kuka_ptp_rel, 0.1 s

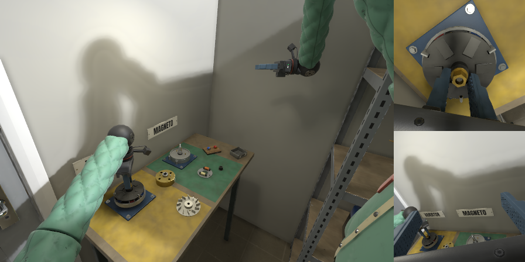R joints 146 -9 131 129 116 105 -133, 663 -411 517, 80 59 -7, 58 -80 -14, 110. L joints 58 38 -59 96 65 -101 104, 819 206 95, -1 0 -100, -82 57 0, 25. Torso joints 742. Base. Camera 232 433 624, 62 -64 -44, -70 -71 4

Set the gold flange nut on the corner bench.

L: PTP_REL {A1 -0.04, A2 -0.01, A3 0.01, A4 -0.11, A5 0.00, A6 0.05, A7 -0.24}
L: GRIP(0.0)
